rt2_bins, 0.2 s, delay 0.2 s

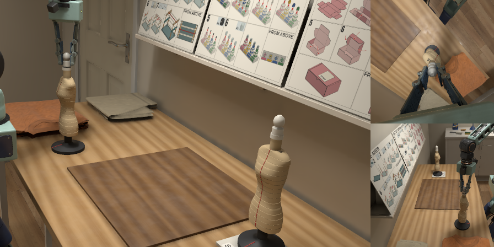R 336 242 315, 0 0 -100, -86 51 0, 24. Base. Camera -115 -1189 634, 51 79 -33, 85 -52 7

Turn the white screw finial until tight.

0 128 128 128 128 128 128 190 128 128 128
